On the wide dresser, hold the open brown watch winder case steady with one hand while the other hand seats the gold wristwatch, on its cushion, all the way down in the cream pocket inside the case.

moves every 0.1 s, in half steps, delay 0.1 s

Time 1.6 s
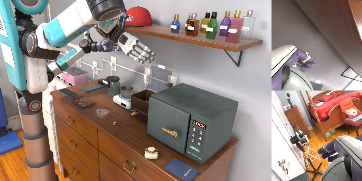C523 R516552480585550514516500401093t515490622i521603619m504605623r487605619l472601598e478502426 L468572595561502421422516440093t515510622i521397619m504395623r487394619l472398598e359616581

hold
R504508500498496501500t500504500i500497501m500496500r500496500l500498501e497496499 L510502494503500501500t500496500i500503501m500504500r500504500l500502501
R514520500494492506500t500505500i500496501m500495500r500495500l500497502e492488503 L525508484511498502500t500493500i500506502m500507500r500507500l500505503
R525536498489486509500m500495500e489480505 L543518470519498504500t500490500i500509503m500510500r500510500l500507504
R532550498488482510500t500504500i500497501m500495500r500496500e488474510 L560526460525496506500t500489500i500510503m500511500r500511500l500506503
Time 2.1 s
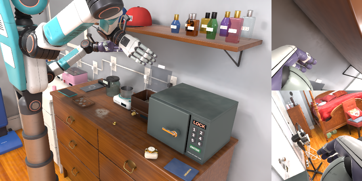C523 R518556480583553516521497402091t515494622i521600620m504601623r488601620l472599600e477501426 L472573593562507422422518440090t515505622i521400620m504400623r488400620l472402600e360616581

R535562495484476515500t500504500i500499500m500495500r500496500l500497501e487474513 L572534449534496505500t500489500i500511502m500511500r500511500l501507503
R533576488480470520500l500497502e496494500 L578542441544496505500t500488500i500511501m500511500r500511500l501508503
R525586484478468521500i500499500e506516487 L575546438552496503500t500490500i500511501m500511500r500511500l501509503e533482510
R518592479476466522500i500500501l500501500e508524483 L568550440553498502500t500493500i500510500m500512500r500511500l500509503e525480517
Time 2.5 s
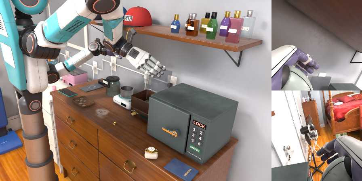C523 R526572479572565523540488409084t515498622i521598620m504596623r488597620l472596601e475497427 L489583581563531429423532445063t515492622i521414623m504413623r488413620l472411604e369614579

R509594477476466522500i500497501l500499500e508520486 L558552449555498501500t500494500i500511500m500512500r500511500l500509502e521474525
R503594475476466522500e509528480 L549550454556500498500t500495500i500505500m500505500r500505500l500509502e516464537
R499594472476466522500l500499500 L540550463554504496500t500494500i500504500m500504500r500505500l500503501e513458544
R496592472476466522500l501499501 L533550470553506494500t500493500i500503500m500502500l500501500e517454541
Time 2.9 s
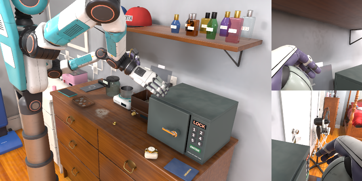C523 R527594474553581526565482426082t515499622i521596621m504596623r488597620l472595601e477503424 L502595571564557448423553464044t515484622i521424623m504425623r488424620l472422607e374608585

R494592473476466522500l501499501 L528550477553506494500t500500499i500504499m500503499l500503500e517450539
R494592473476466522500 L524548485555508493500t501488497i500511499m500506499e521450534
R493594471478466521500l500501500 L520548490552512493500t500502500i499500500m500501500e521452529
R494594473478466521500e519546493 L516548492552514493500t500499501i500498501m500499501e522454524
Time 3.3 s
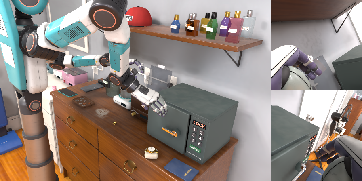C523 R525615468531593522585483450082t515499622i521595621m504596623r488597620l473594602e481508424 L508607567565571472425566494031t516476621i521432622m504429622r488426620l472425607e379598594

R497592473476468522500e505572456 L511546498552514493500t499503501l501502501e522458519
R499590477478468521500e496588438 L507544503550516492500m500498500
R502582480480470520500e500574462 L503542505546518494500
R504572483482474516500e506556487 L501538509542516495500l500499500
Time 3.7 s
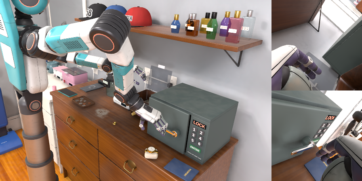C523 R524636462511599510597492476081t515499622i521595621m504596623r488597620l472595602e483523417 L511618567567574493431566529036t515478622i521427623m504427623r488426620l473426608e383589598

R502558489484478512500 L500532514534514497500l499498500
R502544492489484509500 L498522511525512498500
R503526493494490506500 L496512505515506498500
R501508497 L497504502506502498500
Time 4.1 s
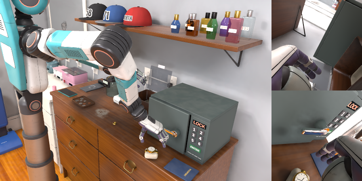C523 R525649459500600501600500491081t515499622i521595621m504596623r488597620l472595602e484534415 L511624570569572504437558551036t515478622i521427623m504427623r488426620l472425608e387582600

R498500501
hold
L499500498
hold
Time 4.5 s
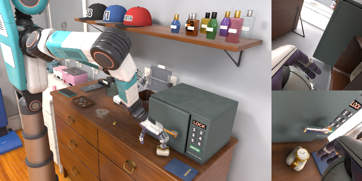C523 R525649459500600500600500492081t515499622i521595621m504596623r488597620l472595602e484536414 L510625571569572504437558552036t515478622i521427623m504427623r488426620l472425608e386582600

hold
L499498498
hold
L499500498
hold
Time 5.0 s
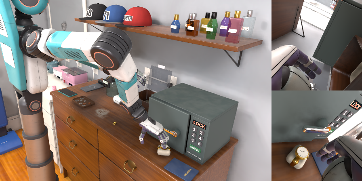C523 R525649459500600500600500492081t515499622i521595621m504596623r488597620l472595602e484536414 L510625570569572504437558552036t515478622i521427623m504427623r488426620l472425608e386582600

hold
R506502498504506500500 L495506496
R513504499509510499500 L491514494
R518506498512514497500 L490522492501500502500
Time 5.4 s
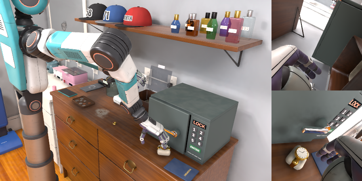C523 R526650459500600502599500489081t515499622i521595621m504596623r488597620l472595602e483536414 L510626570569572504437558552036t515478622i521427623m504427623r488426620l472425608e386583599

R522508498516518495500 L492526491
R527510497518522495500 L494530494
R529514498520524494500 L496530498t500498500i500506499m500501500r500503500l500502500
R531522504518522495500 L497530499t500495500i500508499m500505500r500506500l500505500
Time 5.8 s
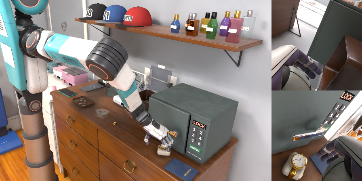C523 R531652459505599515597499474082t515499622i521595621m504596623r488597620l472595602e481542410 L508632568569573505436557552036t515478622i521427623m504427623r488427620l472425608e385587598

R530530510516518495500t500501500i500489502m500498500r500499500l500499501 L499526498i500508500l500505500
R521536515510512496500t500505500i500485502m500495500r500496500l500496502 L499522498t500496500i500504500m500505500r500506500l500506500
R514538522i500487501r500496500 L499518498t500496500i500503500m500505500r500506500l500507500
R508530523502500499500i500494500m500495500r500496500l500496502 L499514503t500496500i500505499m500505500r500506500
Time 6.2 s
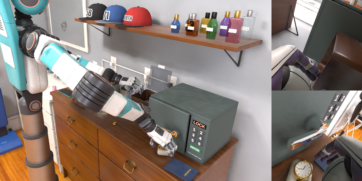C523 R537659462509597524593500463072t515501622i521584623m504593623r488595620l472593603e472565402 L508638568569572504437557552024t515473622i521436623m504432623r488433620l472431608e385590595

R504520514t500504500i500497500m500495500r500496500l500496502 L500510500t500496500i500506499m500505500r500506500l500505500
R502510506i500502500m500495500r500496500l500496501 L499504498t500496500i500504499m500505500r500501500l500505500
Rt500503500m500495500r500496500l500496501 Lt500496500m500505500
R498500501t500504500m500495500r500496500l500497501 Lt500496500i500496501m500505500r500500499l500504500
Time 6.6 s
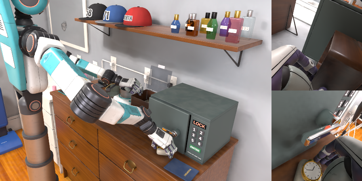C523 R538663464509597524593500463063t515506622i521582623m504587623r488590620l472588605e469575404 L508639568569572505437557552014t515469622i521440622m504438623r487437620l472438608e386591594

Rt500504500m500495500r500496500l500501500 Lt500495500m500505500l501504500
Rt500499500m500495500r500496500l500501500 Lt500495500m500500499l501504500
Rt501510499i500494500m500497499r500494500l500498501 Lt500498500m500499499l500505499
Rt501523497i499487500m500494499r500493500l500493502 Lt501491496i500506499m500505498r501502499l500501500
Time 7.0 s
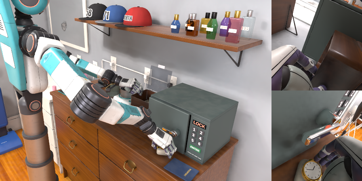C523 R538663464509597524593500464062t515506622i521583623m504584623r488585620l472588605e469575404 L508639568569572505437557552012t515465622i521436623m504439623r487436620l473443608e386591594

Rt502533494i499483499m500492499l500493502 Lt502481491i499512497m500510497r501504499
Rt501530494m500490498 Lt504473486i499517495m501513495r501506498
Rt501530494i500482498m500488498r500497500l500496501 Lt504476488i499514496
Lt505476488m501512495
hold
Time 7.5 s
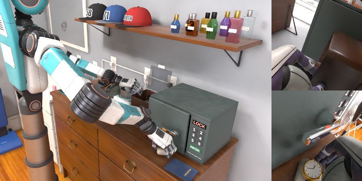C523 R538663465509597524593500463056t515511622i521581623m504585623r488578620l472579607e469575404 L508640568569573505436557552005t514461620i521441622m505441623r487436619l472443607e386591594

R499498498 Li499513496
R491484494
R485470491
R483468492
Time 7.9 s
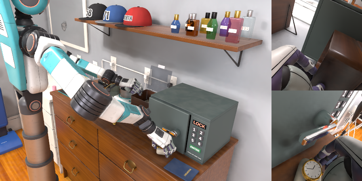C523 R537661463509597524593500463056t515511623i521581623m504585623r488577620l472578607e469573403 L508639568568573505436556552005t514461621i520441622m505441623r487436619l472443607e386591595

R480472498500498500500
R479474501
R482474497499498498500e515448502
R478476502498496501500e518450505
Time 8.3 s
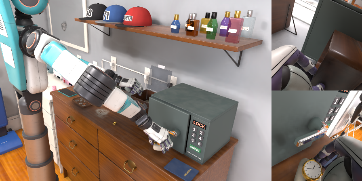C523 R533655463510597524593500464056t515511623i521581623m504585623r488577620l472578607e473561402 L508639568568573505436556552005t514461621i520441622m505441623r487436619l472443607e386591595

R467476519499490503500e495486492
R458470531500486500500e463530471
R456466528499486498500e450540463
R449462539497482499500e454544472
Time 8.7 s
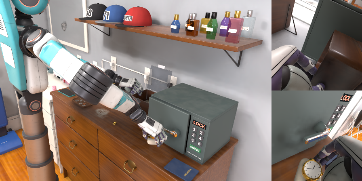C523 R525649467508597524596499472056t515511623i521581623m504585623r488577620l472578607e470558400 L508639568568573505436556552005t514461621i520441622m505441623r487436619l472443607e386591595

R440458555498478501500e460546483
R439456565498476501500e486526497
R443456567497474499500e519490512
R454464562500476500500 Lt507476488m500512494
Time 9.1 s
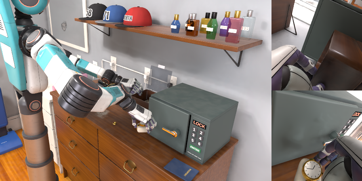C523 R512640479504597523599499489056t515511623i521581623m504585623r488577620l472578607e463566396 L508640568568573505436556553005t514461621i520441622m505441623r487436619l472443607e386591595

R466472555500482500500
R470476550500484500500e546462532
R477476546498484501500e527490523 L497502502497500499500
R483480544498486501500e504534510 L498502501
